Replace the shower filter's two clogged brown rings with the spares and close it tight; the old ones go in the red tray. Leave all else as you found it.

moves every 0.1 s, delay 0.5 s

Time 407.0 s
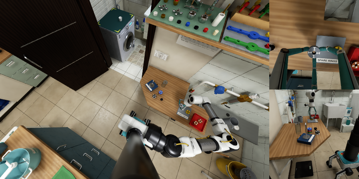C569 R632779308500600501557500418038t500474698i521514699m478514698e638670226

R447472546
R447473546t500535487i456470476m543472478
R446474546i457470476
R445475546
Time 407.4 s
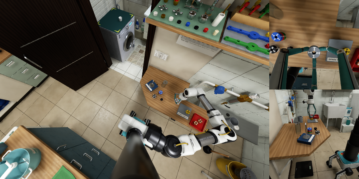C569 R617768322500600500557500418038t500474698i521514699m478514698e637668239

R445476547m543473478e473493554
R445477547
R445479547
R444482547
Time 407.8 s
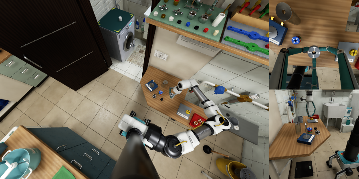C569 R601759336500600500557500418038t500474698i521514699m478513698e633667255

R444484548i457469475m543472477
R444488548
R445493547
R452500540t500537486i456468474m545471476
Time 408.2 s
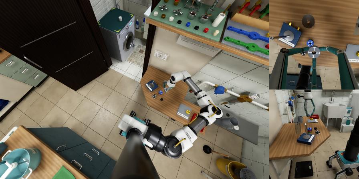C569 R584752350500600500557500418038t500474698i521513699m478513698e625666273

R462509530t500539485i454467473m547471474
R476512519
R487510509
hold
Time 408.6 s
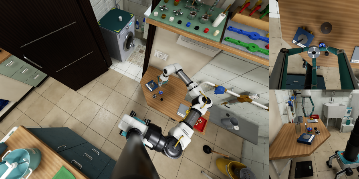C569 R568747365500600500557500418038t500474698i521513698m478513698e612664289

Rm546470475
hold
hold
R500502499t500538486i455467473m545470475
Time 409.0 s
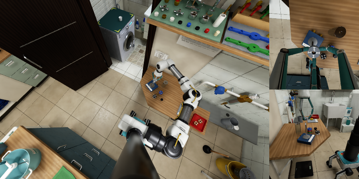C569 R555749376500600500557499418038t500474698i521513699m479513698e600666299

R500505499
R500509499
R499512500
R499514500
R498516499
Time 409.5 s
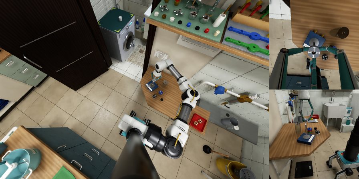C569 R554750377500600500557500418038t500474698i521513699m479513698e598667300

R499521499
R498527499
R499534500
R499538500
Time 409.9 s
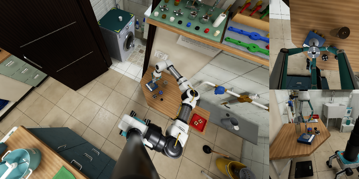C569 R555753377500600500557500418038t500473698i521513698m478513698e598668300

R499541500
R499541500
R499542499
R499541499
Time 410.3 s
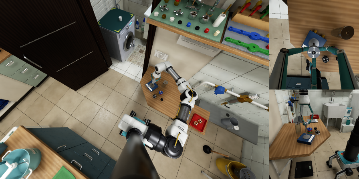C569 R554759377500600500557500418038t500473698i521513698m478513698e597671300

R499538500
R499533499t500529490i464474482m535476483
R499523500t500510498i487490496m513492496
R499514499t500499500i501500500m500500501
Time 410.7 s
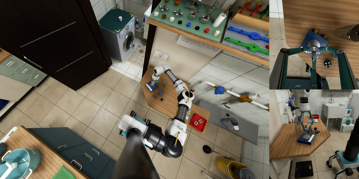C569 R554772377500600500557500418038t500473698i521513698m478513698e594678300

R499506500t500499500i501501500m499501500
Rt500499500i501501500m499501500
Rt500499500i501501500m499501499
Rt500495500i506503500m495503500
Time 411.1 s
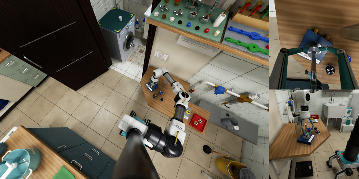C569 R554784377500600500557500418038t500473698i521513698m478512698e591684300

Rt500492500i508503500m493504500
Rt500495501m495503501
Rt500499501
R499493499
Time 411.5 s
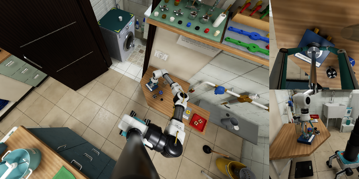C569 R555788377500600500557500418044t500471698i523514699m476514699e590686300

R499482499
R499466499
R499449500
R498437500
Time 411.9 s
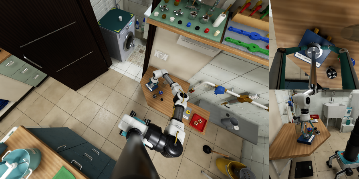C569 R555788377500600500557500418058t500463699i530517699m469518699e589686300

R498430500
R499428497
R500430492
R502440482
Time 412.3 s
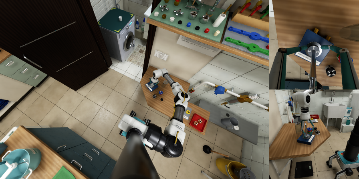C569 R555784377500600500557500418058t500465699i531518699m469518699e591684300

R504455470
R506478457
R508501446
R509521441
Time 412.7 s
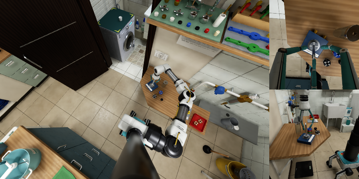C569 R555764377500600501557501418058t500465699i531517699m469518699e597674300

R508536441
R507546447
R506553453
R505558460
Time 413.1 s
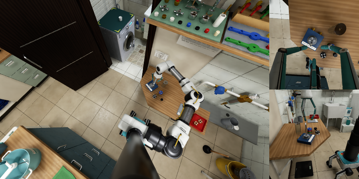C569 R556748370500600501557501418058t500465699i531517699m469518699e605666295

R503562468
R502558476
R501550486
R500535492e498515496
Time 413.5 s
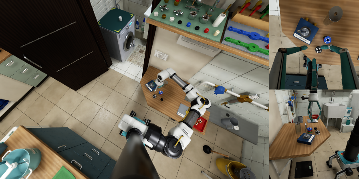C569 R559757352500600501557501418058t500465699i531517699m469518699e615670285

hold
R499508498500500500500
R499501500
hold
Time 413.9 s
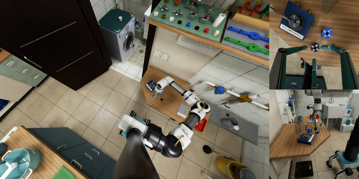C569 R560776341500600500557500418058t500465699i531517699m469518699e618679278

hold
R498511500
R498522500
R498531499
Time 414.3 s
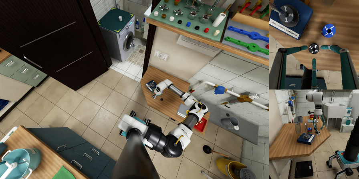C569 R561785339500600500557500418058t500465699i531517699m469518699e617682277

R498530500t500502500i498499500m502499500
R498523500t500504500i493497500m504498500
R499514500t500504500i492496500m504498500
Rt500504500i496498500m504497500
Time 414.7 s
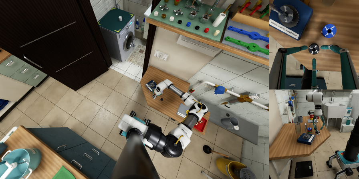C569 R561786340500600500557500418058t500465699i531517699m469518699e617683278

R499502499t500504500i497498500m504497500
Rt500504500m504498500
Rt500509498i488493497m512493497
Rt500530490i463479484m537479484
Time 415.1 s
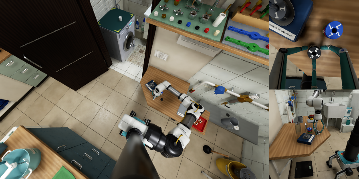C569 R560795340500600500557500418051t500467699i527516699m472516699e614688278

Rt500546480i444467467m556467467
R499494500t500542482i448469470m552471471
R499485500t500536486i452470474m549473475
R498471502t500533487i454470475m547475476
R497456506t500533488i455470476
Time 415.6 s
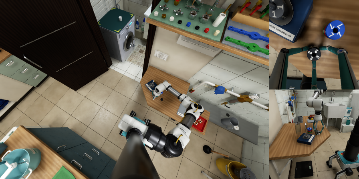C569 R560797340500600500557500418042t500472699i523514699m476514700e614689278

R496444512i454470475
R495436519i452469474m548475476
R494435526
R492435532i453470475
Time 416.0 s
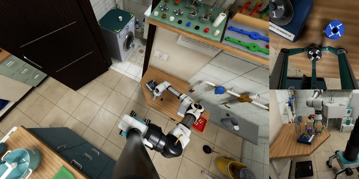C569 R561796339500600500557500418038t500476697i521515699m477513699e614688278

R492438537t500533488i454470475m548476476
R491441542
R490445546
R489449551
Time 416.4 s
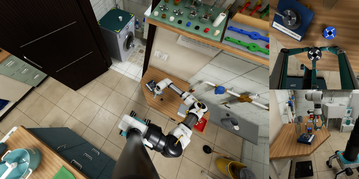C569 R560781343500600500557500418038t500476697i522515699m477513699e616681279

R489458552
R490471551
R491488542
R493504530
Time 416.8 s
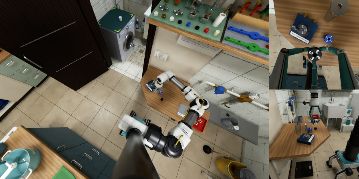C569 R558761353500600500557500418038t500476697i522514699m478513699e613672286

R495512517
R498511507t500532489m548477476
hold
hold
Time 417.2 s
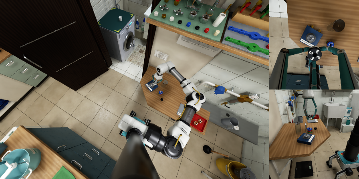C569 R555747369500600499557500418038t500476697i522514699m478513699e604666296

hold
hold
R498502500
R497505501
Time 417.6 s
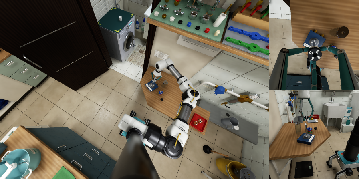C569 R554749377500600499557500418038t500476697i522514699m478514699e598667300

R497509501
R497512501
R498514500
R499516499t500531490i453472475
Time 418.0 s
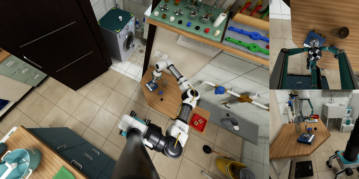C569 R554750377500600500557500418038t500476697i523514699m478514699e598667300

R499519499
R499522499
R498525499i453473475m546478477
R498527499
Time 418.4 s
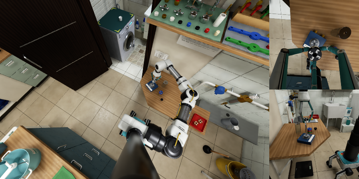C569 R554753378500600500557500418038t500476697i523514699m478514699e597668300

R499528499t500530490i454473476m546479478
R499527500
R499528500
R499528500
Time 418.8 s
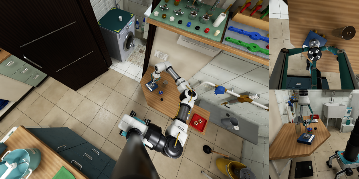C569 R554759378500600500557500418038t500475698i523514699m478514698e597671301

R499528500
R499528499
R499526499
R499524499t500523493i464479484m536484485
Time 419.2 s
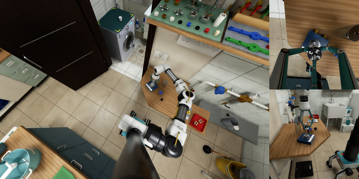C569 R554768378500600500557500418038t500475697i523514699m478514698e595676300

R499518499t500508498i487493496m513494496
R499511500t500499500i501500500m499500500
Rt500499500i501500500m499501500
Rt500498500i501500500m499501500
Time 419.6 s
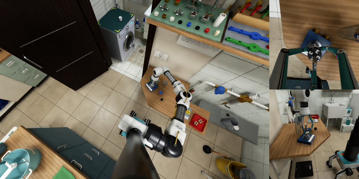C569 R554778378500600500557500418038t500475697i523514699m478514698e592680301

Rt500498500i501501500m499501500
Rt500494500i505503500m495503500
Rt500493501i506503500m494503500
R498499499
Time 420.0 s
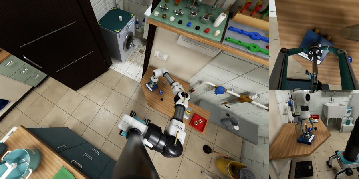C569 R554784378500600500557500418042t500473698i524515699m476515699e590684300

hold
Rt500499501m499500501
hold
hold
